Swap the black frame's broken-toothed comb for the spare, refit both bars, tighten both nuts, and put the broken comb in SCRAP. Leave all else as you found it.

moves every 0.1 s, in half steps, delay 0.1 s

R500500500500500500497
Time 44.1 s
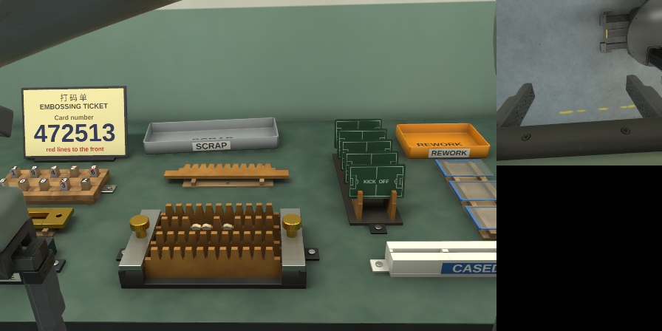C528 R444575320500600500600500495110e532498311

R501502510500502500500
R505504524500504500491
R512508551500508500500
R517512583500512500490
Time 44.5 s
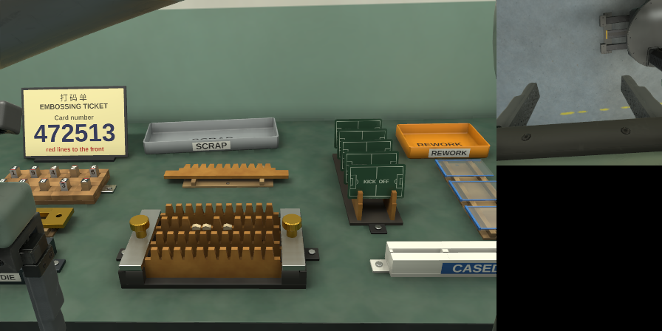C528 R445576324500600500600500493098e532498312

R522516608500516500500
R525520618500518500489
R526520622500520500500
R526518624500520500490
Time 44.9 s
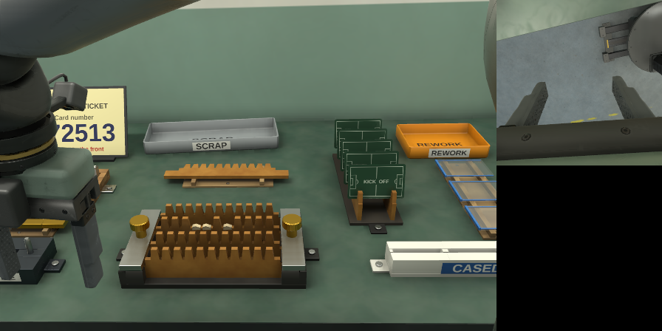C528 R450580347500600500598500480077e533498317

R526518626500520500500
R526520626500520500491
R525518618502518500500
R524516610502518500497
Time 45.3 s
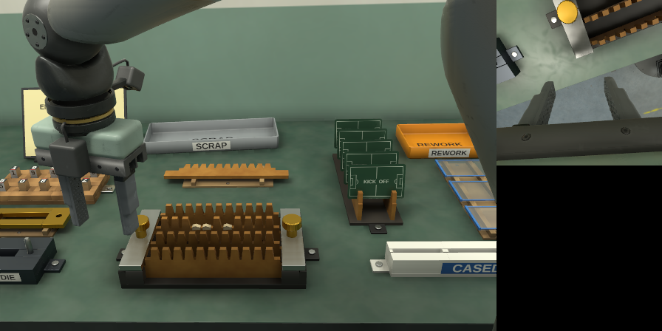C528 R456584375500600499594500465058e529501326

R518514587500514500500
R512510557500508500500
R505504528502504500500
R501500510
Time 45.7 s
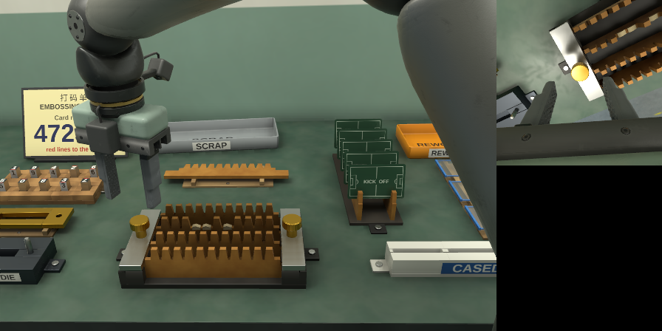C528 R459586391500600500590500457055e526505334

hold
hold
R500504498500500500486
R502522496
R503540494500500500497
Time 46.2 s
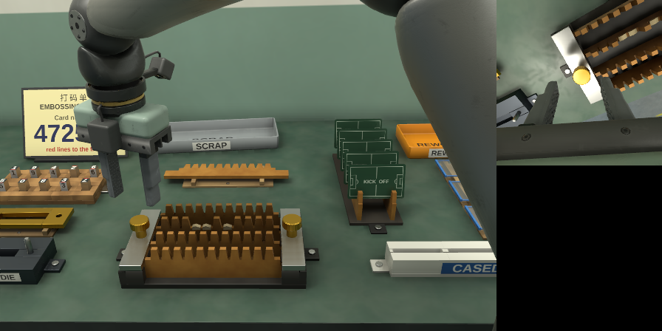C528 R459587392500600500590500457041e525505334

R502546496
R500542498
R500526500
hold
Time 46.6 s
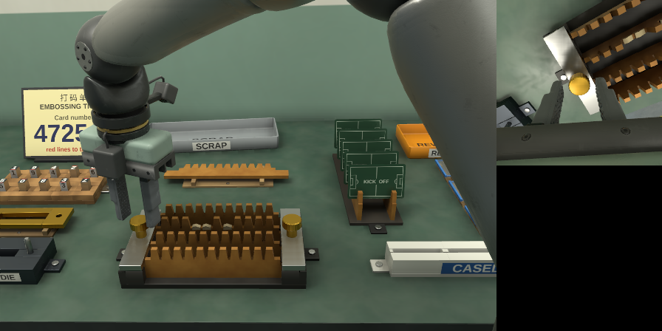C528 R460596391500600500590500457038e524506335

hold
hold
R500498500500500500495
hold
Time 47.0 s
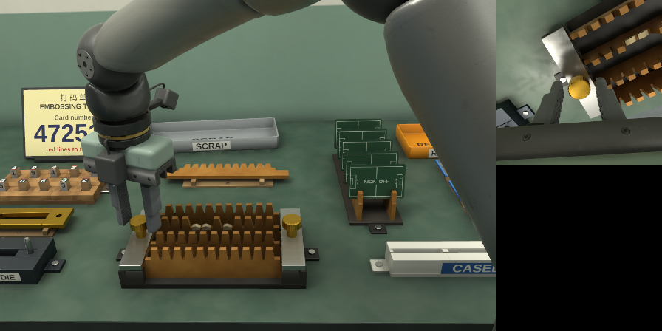C528 R460597391500600500590500457038e524506335

hold
hold
R500500500500500500467
hold
hold
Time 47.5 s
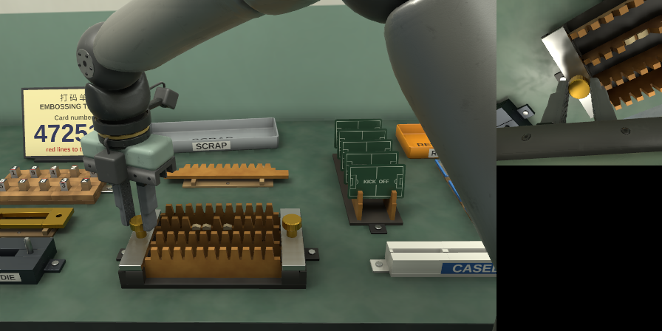C528 R460596391500600500590500457025e524506335

hold
R500500500500492500500
R500500500500452500500e502500502
R500498500500408500500
R500498500500390500500
